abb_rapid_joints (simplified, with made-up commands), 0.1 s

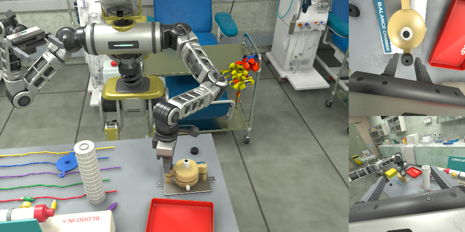R joints 35 41 35 140 -80 90 9, 326 -223 399, 65 75 -13, 75 -66 1, 110. L joints 74 24 -63 70 -111 103 119, 548 159 94, 0 0 -100, 98 -19 0, 39. Torso joints 436. Camera 1296 166 867, -79 2 -61, 3 100 -2
T_ROB_R: MoveAbsJ [34.9,40.8,35.0,139.7,-79.8,89.5,9.0], v10, fine, tool0;
T_ROB_R: g_MoveTo 110.0;
T_ROB_L: MoveAbsJ [73.8,23.9,-62.7,70.1,-111.5,103.5,118.9], v10, fine, tool0;
T_ROB_L: g_MoveTo 38.7;
Set_torso [435.9];

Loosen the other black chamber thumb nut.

T_ROB_L: MoveAbsJ [75.3,24.6,-65.6,70.1,-109.1,102.0,89.5], v150, fine, tool0;
